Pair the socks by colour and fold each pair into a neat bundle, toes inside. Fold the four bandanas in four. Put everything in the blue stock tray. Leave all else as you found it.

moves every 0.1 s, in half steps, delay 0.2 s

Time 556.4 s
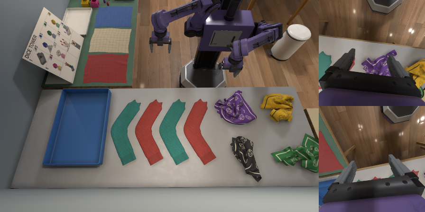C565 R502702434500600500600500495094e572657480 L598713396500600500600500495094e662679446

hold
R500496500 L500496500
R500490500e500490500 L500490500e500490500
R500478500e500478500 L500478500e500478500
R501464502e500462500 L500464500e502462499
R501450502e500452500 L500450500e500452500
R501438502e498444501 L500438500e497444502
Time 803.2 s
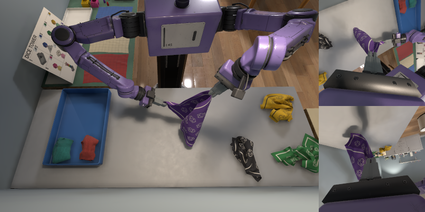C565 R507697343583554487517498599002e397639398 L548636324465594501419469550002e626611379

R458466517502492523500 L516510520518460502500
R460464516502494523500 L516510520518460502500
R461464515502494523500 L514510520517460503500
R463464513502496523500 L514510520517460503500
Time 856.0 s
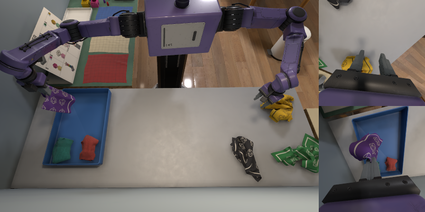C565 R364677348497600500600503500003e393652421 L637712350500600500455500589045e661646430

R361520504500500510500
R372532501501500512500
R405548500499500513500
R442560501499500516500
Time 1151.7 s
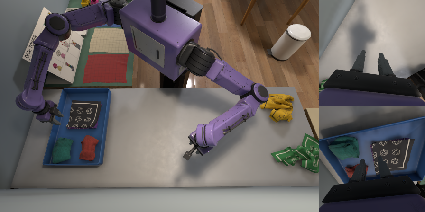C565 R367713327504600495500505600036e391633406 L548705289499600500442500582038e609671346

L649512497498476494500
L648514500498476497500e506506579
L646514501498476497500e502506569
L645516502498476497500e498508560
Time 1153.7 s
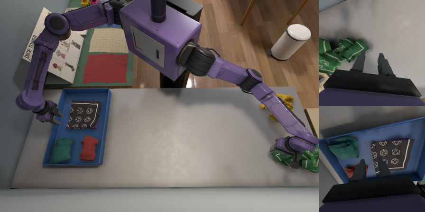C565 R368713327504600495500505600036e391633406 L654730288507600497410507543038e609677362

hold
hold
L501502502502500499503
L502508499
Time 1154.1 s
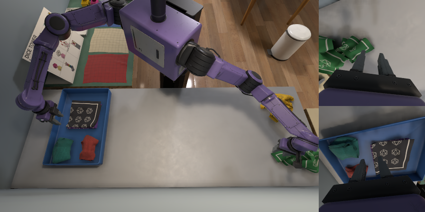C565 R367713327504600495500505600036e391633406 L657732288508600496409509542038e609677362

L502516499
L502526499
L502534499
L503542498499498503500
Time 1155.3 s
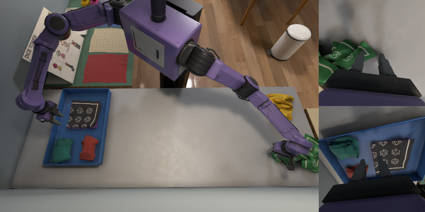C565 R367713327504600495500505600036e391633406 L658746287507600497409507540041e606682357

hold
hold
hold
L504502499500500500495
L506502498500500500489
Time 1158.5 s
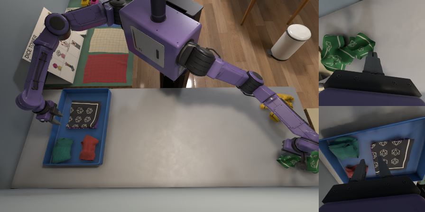C565 R367713327504600495500505600036e391633406 L660724285512599493410514541002e610674361

L462382505498506501500
L453382506496508501500
L445384509496510501500
L439386511496512501500
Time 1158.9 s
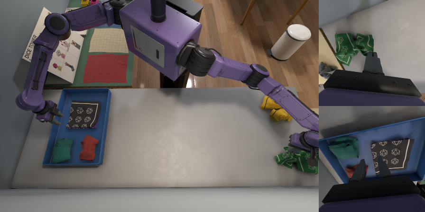C565 R368713327504600495500505600036e391633406 L654705286512599491411515543002e613667366

L433388512496512501500
L428390511494512502500
L423392512494514502500
L421396513494514502500
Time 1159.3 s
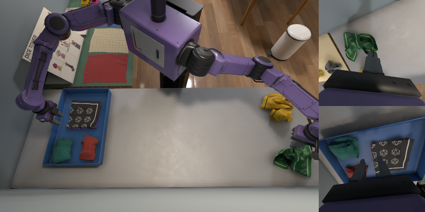C565 R367713327504600495500505600036e391633406 L644686288512598487414517548002e615660371

L420400514494514502500e504468512
L418406515494514502500
L418410515494514502500
L415414515494514502500
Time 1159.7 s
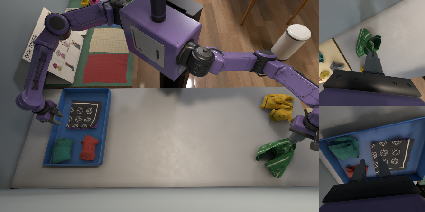C565 R367713327504600495500505600036e391633406 L631670291510598482418518554002e615654374

L412416517492514503500
L408418518491514504500
L404420520489514505500
L401424522490514507500
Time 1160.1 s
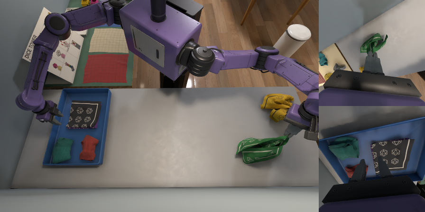C565 R367713327504600495500505600036e391633406 L618656293508597477422520559002e616649376

L397426523490516507500
L392430524490516507500
L391432525488516508500
L392438526488516508500
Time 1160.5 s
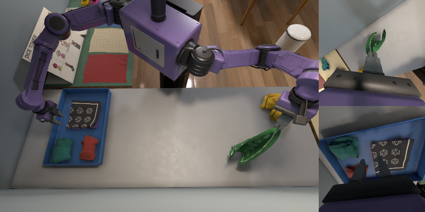C565 R367713327504600495500505600036e391633406 L601644297504596471426522564002e616646374

L398444525488514508500
L412454520490512507500e501488470
L430466515492510506500e501488477
L455478509e501490487
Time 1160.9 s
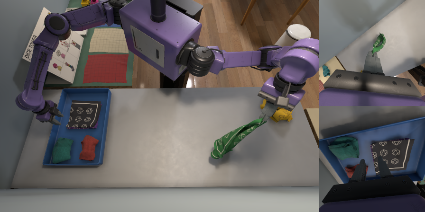C565 R367713327504600495500505600036e391633406 L585635301498594465430524568002e617644370

Le501496494
L492496503498502501500
hold
L500500500
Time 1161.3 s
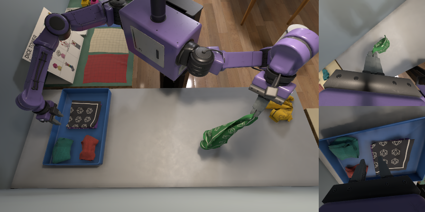C565 R367713327504600495500505600036e391633406 L579632302495593463432524569002e617642368

hold
hold
hold
hold
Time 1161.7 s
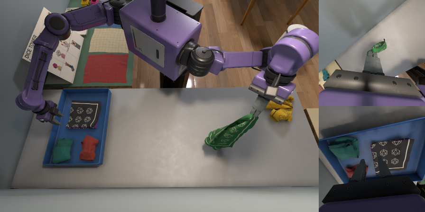C565 R367713327504600495500505600036e391633406 L579632302495593463432524569002e617642368

hold
hold
hold
hold
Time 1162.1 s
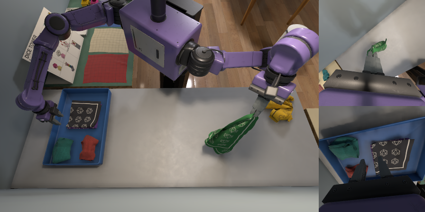C565 R367713327504600495500505600036e391633406 L579632302495593463432524569002e617642368

hold
hold
hold
hold
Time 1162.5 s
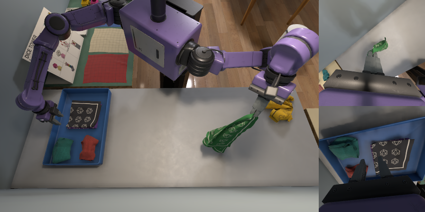C565 R367713327504600495500505600036e391633406 L579632302495593463432524569002e617642368

hold
L497500499
B500500501
R502500499 L496500498 B499500502
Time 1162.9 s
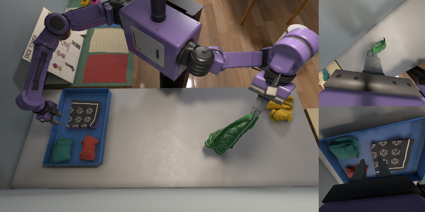C565 R367713327504600495500505600036e391633406 L579632302495593463432524569002e617642368

R504500495 L496500498 B499500504
R505500494 L495500496500502500500 B499500505
R506498491500498500500 L494498495 B499500507
R506500491 L489500491 B498500508
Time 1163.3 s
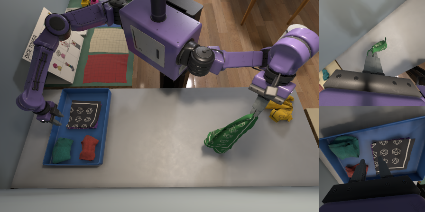C565 R369713326504600495499505600036e391633404 L580632303496593463432524569002e617642368

R506500491 L488498489500502500500 B497500509
R505500494500498500500 L484500487500504500500 B497500510
R505500494 L480500485 B497500511
R505500494 L476500483498506501500 B497500513
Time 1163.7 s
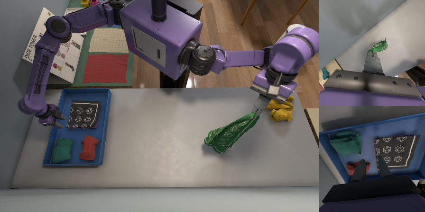C565 R373713322504600495495505600036e393634401 L581632303496593463431524568002e619642369

R504500492 L472500481 B496500514
R505500494500498500500 L471500479498506501500 B496500515
R505498494 L470500477500506500500 B496500516
L466500475500508500500 B495500517
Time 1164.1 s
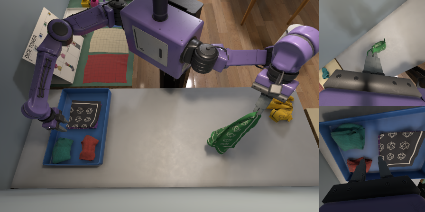C565 R378713316504600495491505599036e396634397 L582632304496593463430524567002e622642369

R504500495 L463500472500508500500 B495500518
R504500495 L460500470500508500500 B495500518
R504500495 L458498471500508500500 B495500520
R504500495500498500500 L456498468500510500500 B494500521
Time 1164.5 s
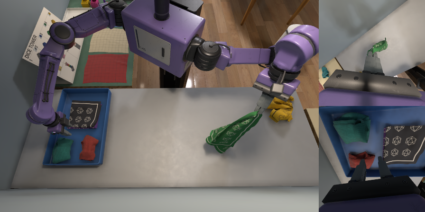C565 R385713311504600496485505599036e399634392 L583632305497593463430524567002e625641369

R507500495 L454498466498510501500 B494500522
L453500464498510501500 B494500522
R505500497 L449500462498510501500 B494500523
R502500496 L447500462500512500500 B493500523
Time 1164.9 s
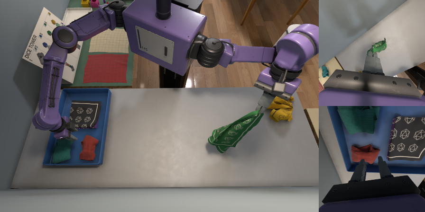C565 R394713305505600496479505598036e403635387 L585632305497593463429524566002e629640369

R502500496 L445498460500512500500 B493500524
R503500498500498500500 L444498458500512500500 B493500525
R505500497 L444498458500512500500 B494500526
L440500456498512501500 B493500526
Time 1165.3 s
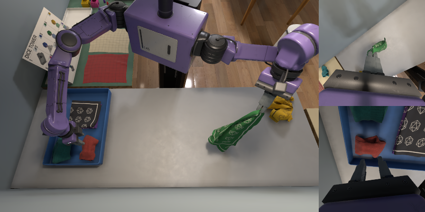C565 R405713299505600496472505596036e407635382 L585632306497593463429524566002e632638368

R502500496 L439500455498512501500 B493500526
R502500499 L439500455498512501500 B492500526
L438500456500512500500 B493500527
R503500501 L438500453500512500500 B493500527
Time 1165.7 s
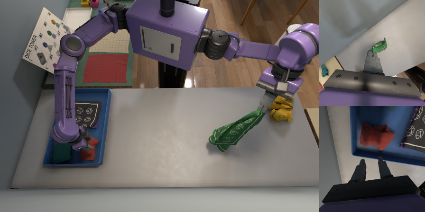C565 R416713293505600497464505593036e413635376 L586632306497593463429524566002e634638367

L435500452500514500500 B493500527
L434498451498514501500 B492500527
L435498452497514499500 B492500527
R501498502 L436496454497514499500 B493500527
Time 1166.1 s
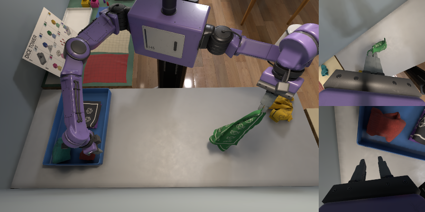C565 R428713289505600497457505590036e418635371 L587632306497593463428524566002e634640365

L436498454499514498500 B493500527
L434498451500514500500 B493500527
L434500451500514500500 B492500527
L435498452498512501500 B493500527
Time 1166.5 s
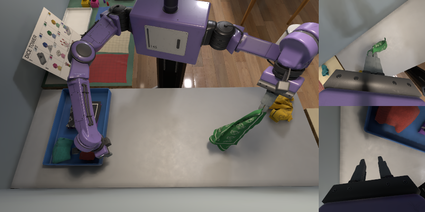C565 R440713286506600498451505587036e424635367 L587632306497593463429524566002e634639366

R498500501 L436498454498512501500 B493500526
L436498454498512501500 B493500525
R496500501 L436500454500514500500 B493500525
R496500501 L436498454498514501500 B493500525
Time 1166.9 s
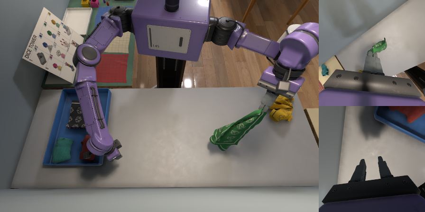C565 R452713283506600498444505583036e430635363 L587632306497593463428524566002e633639368

L439500457498514501500e455502449 B493500524
R497500502 L440500456498512501500e452502448 B493500523
R497500502 L443500459499512498500e455500453 B494500523
R494500502 L443498459499512498500e458500456 B494500522
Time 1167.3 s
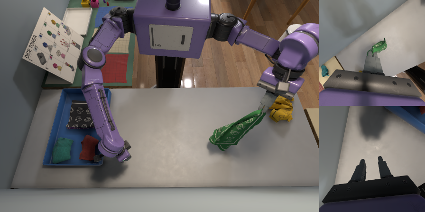C565 R462713282506600498439505579036e435635360 L586632306496593463429524566002e631639370

R493500500500502500500 L444498461499512498500 B494500521
R492500503 L445500463498510501500 B495500520
L448500463498510501500 B495500519
R494498502 L451500464498510501500 B495500518
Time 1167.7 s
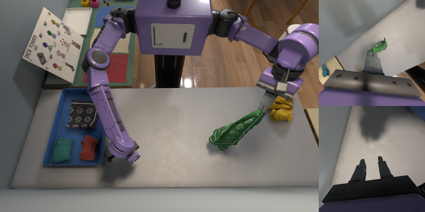C565 R471713282506600499435505576036e440635358 L586632306497593463429524566002e629638372

R493500500 L452500465500510500500 B495500517
L454498469500510500500 B496500517
R494500502500502500500 L457498469500510500500 B496500516
R494500502 L459500472500508500500 B496500514
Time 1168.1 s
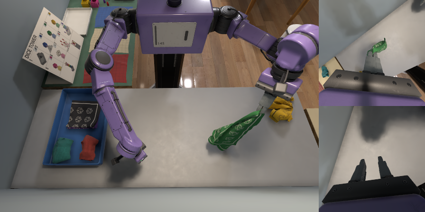C565 R478713281506600499431505573036e443634356 L585632305497593463429524567002e626637373

R492500503 L460500474498508501500 B496500513
R491498504 L462500477497508499500 B496500512
R491498504500502500500 L465498478 B497500511
R490498502 L469500480500506500500 B498500509
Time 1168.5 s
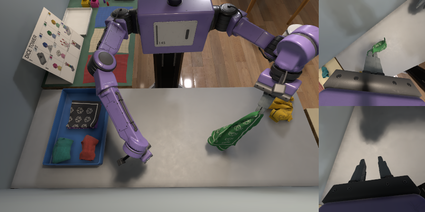C565 R483714282506600499429505570036e446634355 L584632305496593463430524567002e624637375

R491500501 L472500481500506500500 B498500508
R491502501500502500500 L473500482500506500500 B498500507
R491500501 L478498486 B498500506
R492498503 L482498491500504500500 B499500504
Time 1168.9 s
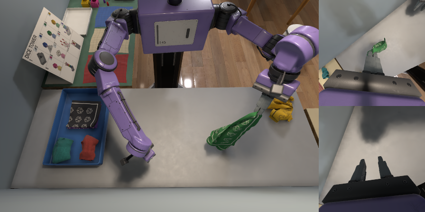C565 R486713282506600499428505569036e446633354 L582632304496593463431524568002e621636376

R490500502 L484498491500504500500 B499500503
R490500502500502500500 L485500493
R491502501 L488500494
R491500501 L491500497
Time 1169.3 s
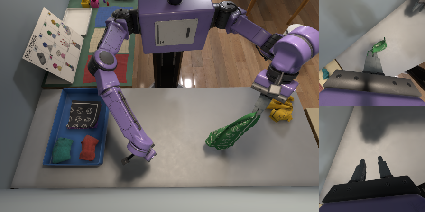C565 R486713283506600499428505569036e446633354 L581632303495593463431524569002e620635376

L493500497500502500500
hold
hold
hold
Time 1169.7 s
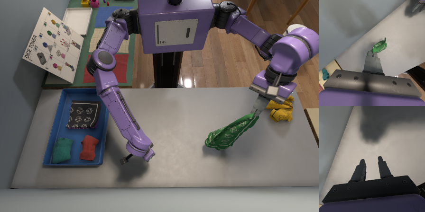C565 R485713283506600499428505570036e445632355 L579632302495593463432524569002e619635375

hold
hold
hold
hold
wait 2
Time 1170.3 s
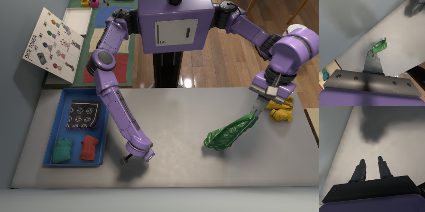C565 R485713283506600499428505570036e445632355 L579632302495593463432524569002e619635375

hold
hold
hold
hold
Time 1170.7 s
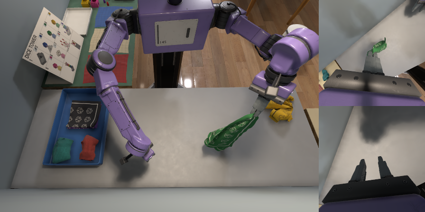C565 R485713283506600499428505570036e445632355 L579632302495593463432524569002e619635375

R495500506504502495500 L493498505500504500500
R489498512508506490500 L484498509500508500500
R480498521515510483500 L471496515500514500500e501492502
R477498526520514479500 L461496517500518500500e502486503
R473498531523518474500 L456496521500520500500e502484503
R472498534527518472500 L453496520500522500500e503486505
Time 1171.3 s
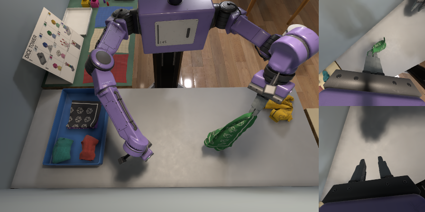C565 R483713285512599503431506572036e441633355 L577632304493593463436524573002e619635375

R475496537527518469500 L453496523500524500500e498486501
R479496536527518469500 L453496523500524500500e499486503
R482496537524518468500 L453498523500524500500e499488503
R486496536524518468500 L453498523500522500500e498492501
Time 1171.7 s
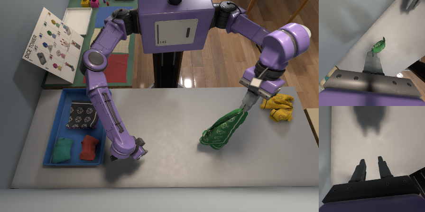C565 R479713290528595515440505580036e433636357 L569631307489593464445524580002e619632376

R490496538522518468500 L456500521498522501500
R495498538520518469500 L456500521498522501500
R499498537519518467500 L457500518500520500500
R503496537519518467500 L456500521501520502500
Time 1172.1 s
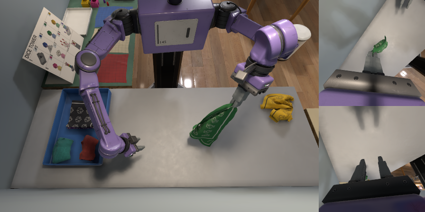C565 R476712296546586523449504586036e426639360 L562631311485593465456525586002e618631375

R506498537518518466500 L456502521501520502500
R509496538518518466500 L456502521501520502500
R511496536519516465500 L458504520500520500500
R513496537518516463500 L459504518500520500500
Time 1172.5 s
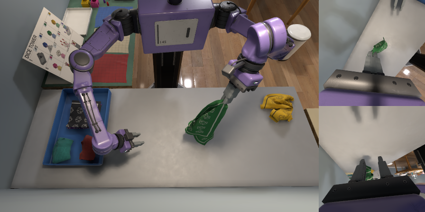C565 R477712302563573525459504591036e418643364 L555631314481593468465525591002e616632374

R516496537518514463500 L463508516500518500500
R519496538517514464500 L465508517501516502500
R522496538515514463500 L470510516501514502500
R528496537515514463500 L474514515501514502500
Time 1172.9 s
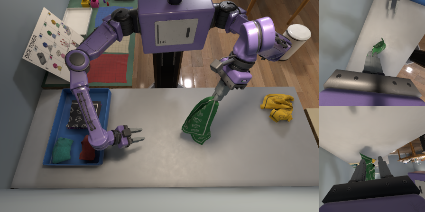C565 R479712308579556526468502595036e413647368 L548632317478593470475524594002e614632373

R539496536512512465500 L479522512500512500500
R553494531510510466500 L482530510500510500500
R557496526507508471500 L488530508
R551496521506506477500 L493528507500504500500
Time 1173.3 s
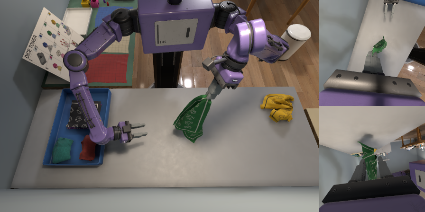C565 R484711314590537523475500597036e409652372 L544635319475593472482524595002e613635372

R534498513503504486500 L496518505
hold
R505498504501502497500
R500500500 L500500500
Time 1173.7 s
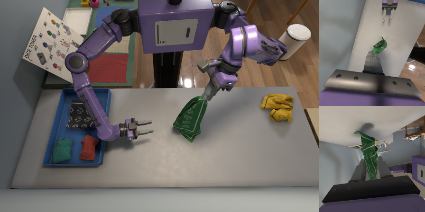C565 R492710317595525521478500598036e409655372 L543639320474593473484524596002e614637372

R500500500
hold
hold
hold
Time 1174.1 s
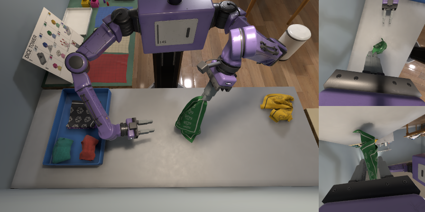C565 R492710317595524520479500598036e409655372 L542639320475593473484524596002e614637372

hold
hold
hold
hold
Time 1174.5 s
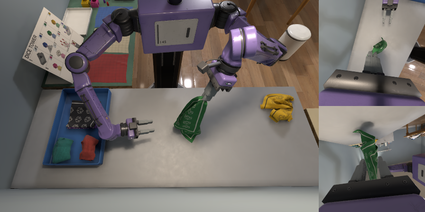C565 R492710317595524520479500598036e409655372 L542639320474593473484524596002e614637372

hold
hold
hold
hold
